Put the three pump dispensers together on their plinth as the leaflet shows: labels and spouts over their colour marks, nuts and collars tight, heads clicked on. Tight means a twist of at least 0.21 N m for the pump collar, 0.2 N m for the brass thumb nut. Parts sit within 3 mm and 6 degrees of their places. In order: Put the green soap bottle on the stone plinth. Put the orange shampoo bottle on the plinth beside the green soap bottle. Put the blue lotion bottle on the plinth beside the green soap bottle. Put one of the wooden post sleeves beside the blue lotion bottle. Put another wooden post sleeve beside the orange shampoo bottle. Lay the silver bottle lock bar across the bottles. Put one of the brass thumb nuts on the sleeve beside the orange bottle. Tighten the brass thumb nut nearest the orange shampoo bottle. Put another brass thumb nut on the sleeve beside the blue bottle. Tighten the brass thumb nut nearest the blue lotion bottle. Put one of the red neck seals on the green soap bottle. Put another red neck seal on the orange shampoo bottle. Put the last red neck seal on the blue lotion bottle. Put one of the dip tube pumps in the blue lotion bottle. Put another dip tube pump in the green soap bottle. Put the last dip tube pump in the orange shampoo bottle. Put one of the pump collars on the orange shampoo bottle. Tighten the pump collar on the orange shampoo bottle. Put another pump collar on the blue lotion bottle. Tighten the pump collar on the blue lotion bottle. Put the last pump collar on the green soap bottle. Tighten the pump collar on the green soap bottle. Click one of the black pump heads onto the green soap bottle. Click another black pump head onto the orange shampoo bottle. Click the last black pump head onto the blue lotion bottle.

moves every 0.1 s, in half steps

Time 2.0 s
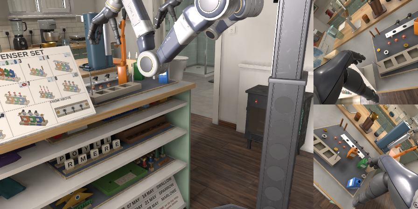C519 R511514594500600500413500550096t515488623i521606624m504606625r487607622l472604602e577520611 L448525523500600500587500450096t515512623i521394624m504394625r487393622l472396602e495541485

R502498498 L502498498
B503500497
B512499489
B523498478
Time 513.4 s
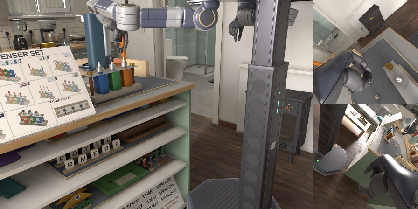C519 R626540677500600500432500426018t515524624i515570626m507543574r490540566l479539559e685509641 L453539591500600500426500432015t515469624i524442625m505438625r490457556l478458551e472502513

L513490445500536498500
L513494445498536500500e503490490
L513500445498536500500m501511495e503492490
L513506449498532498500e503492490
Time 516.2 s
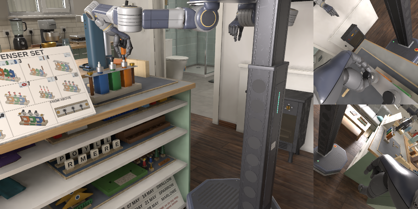C519 R626540677500600500432500426018t515524624i515570626m507543574r490540566l479539559e685509641 L457545573502600499408501460014t516469624i524443625m506437625r490457556l478458551e474504506

Li498507497m499512495
hold
L502496498
Lt501485496i499506498m500509497
L502496498t500495499i500502499m500503499
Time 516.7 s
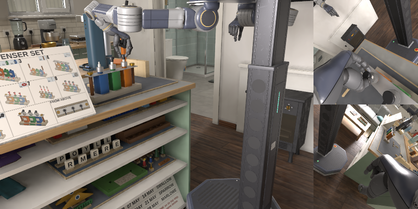C519 R626540677500600500432500426018t515524624i515570626m507543574r490540566l479539559e685509641 L457545573502600499408502460014t516469624i524443625m506437625r490457556l478458551e474503506

Lt500501500i500499500m500499500
Lt500502500i500498500m500498500
L502494498t500503500i500497500m500497500
L502482498t500504500i500496500m500496500e500486502
L500468500502498500500i500492500r500501502l500501501e500480502
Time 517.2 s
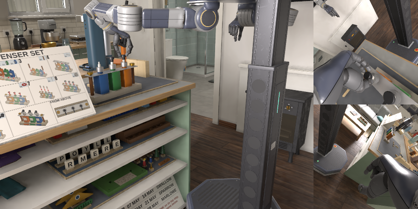C519 R626540677500600500432500426018t515524624i515570626m507543574r490540566l479539559e685509641 L458543573502600499408502460021t515472624i524440625m506433625r490457556l478458551e474502506

L495462511500490500500t500507500i500488500m501493500r500500504l500502505e501478506
L490464523500480500500m501496500r500501504l500501504
L485474534500470500500m501497500r500503504l501502504
L482488538500464500500i499498500m500499500r500503504l501501504
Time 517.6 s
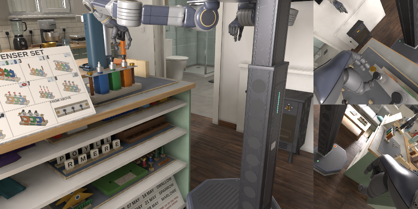C519 R626540677500600500432500426018t515524624i515570626m507543574r490540566l479539559e685509641 L456536577502600500413502450035t515478624i524429625m506428625r490458560l478460554e474498508

L480500540500462500500r500500503l501501504
L480504540500462502500r500499503e495494513
L480506542500462502500r500500502e497496510
L480508542500462502500r500500502l500500501e497498510
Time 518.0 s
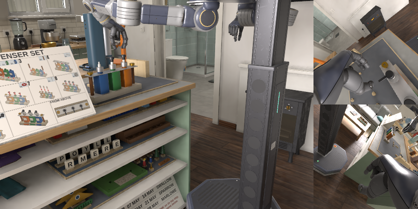C519 R626540677500600500432500426018t515524624i515570626m507543574r490540566l479539559e685509641 L451536587502600499433501425037t515479624i523428625m506427625r490459564l479461559e473498510

L480510542500462502500e497498510
L482512540500462502500r500500501e497502508
L482514540500464502500e497500510
L480516540500464502500e497498512
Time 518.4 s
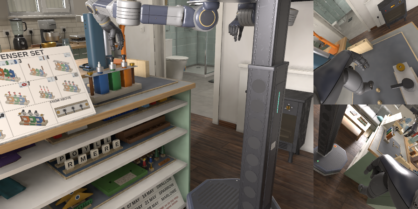C519 R626540677500600500432500426018t515524624i515570626m507543574r490540566l479539559e685509641 L446539597502600499457500410037t515479624i523428625m506427625r490459566l479461559e473498512

L480516542500462502500e499498510
L482516542500462502500e497498514
L482516542502462500500e498494516
L480518540502462500500e496494520
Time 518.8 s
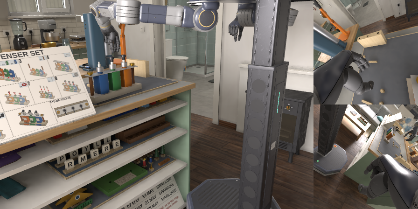C519 R626540677500600500432500426018t515524624i515570626m507543574r490540566l479539559e685509641 L442543606502600499481500402037t515479624i523428625m506427625r490459566l479461559e472497515

L480520540500462502500
L480522542500462502500
L480520542500464502500
L480522540500464502500
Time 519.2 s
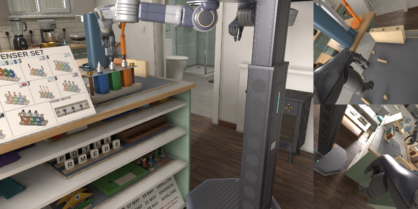C519 R626540677500600500432500426018t515524624i515570626m507543574r490540566l479539559e685509641 L437548616502600500513500401037t515479624i523428625m506427625r490459566l479461559e472495521

L480522540500462502500
L480524542500462502500e500482546
L482524542500462502500
L480526540500462502500
